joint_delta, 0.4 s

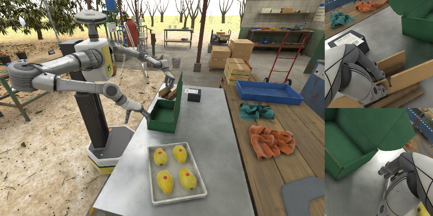R joints -67 82 43 132 63 -38 30, 367 -566 156, 0 0 -100, 100 0 0, 104, tips 9 -10 133, 25 112 135, 7 113 135, -11 113 131. L joints 53 44 -62 107 65 -49 34, 616 25 75, -23 -26 -94, -74 67 0, 0, tips 17 -43 134, 26 -58 136, 7 -58 135, -11 -45 61. Torso joints 719. Base. Camera 456 -1252 679, 7 83 -55, 100 -9 -1

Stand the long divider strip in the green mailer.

R500500499499500501500500 L557468514538471433613501t502483494i497509496m499506497r500498499
